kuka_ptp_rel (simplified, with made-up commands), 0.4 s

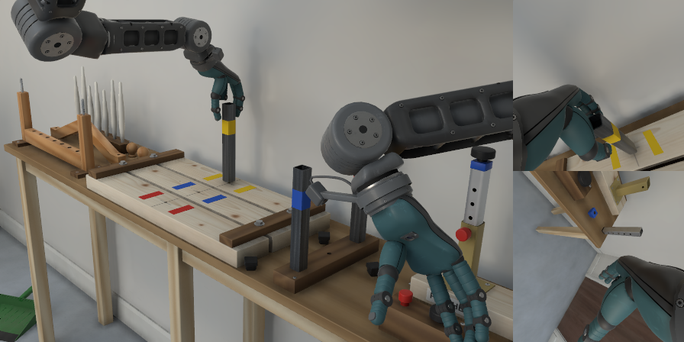R joints 0 44 -121 121 13 -104 154, -235 -245 197, -77 -11 -63, 45 -79 -41, 96, tips 15 -12 123, 21 106 124, 4 106 125, -13 107 122. L joints 16 39 -34 94 37 -51 8, 540 233 221, -2 0 -100, -92 39 2, 45, tips 15 -17 124, 24 -77 125, 6 -77 125, -10 -40 65. Torso joints 611. Base. Camera -816 -216 565, 91 25 -33, 27 -96 1

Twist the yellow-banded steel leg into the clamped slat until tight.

L: PTP_REL {A1 -5.05, A2 -16.99, A3 6.39, A4 2.19, A5 -39.43, A6 -23.24, A7 43.82}
L: GRIP(42.4)
L: SET_thumb({thumb_x 0.1, thumb_y -1.0, thumb_z -0.4})
L: SET_middle({middle_x 0.0, middle_y 2.2, middle_z -0.4})
